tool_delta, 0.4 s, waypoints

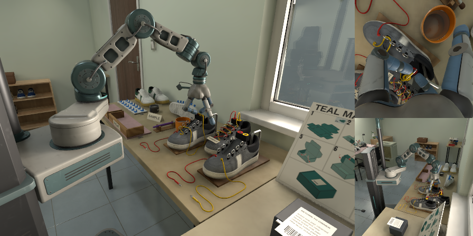R 100 332 909, 0 100 0, 90 0 44, 13, tips 0 -16 128, 116 0 145, 0 16 128, -118 0 143. Base. Camera 456, 0 35 94, 100 0 0

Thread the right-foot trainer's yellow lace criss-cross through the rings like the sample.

R479501502500500500499t500500500i508500493m500499500r495500496 B500500500
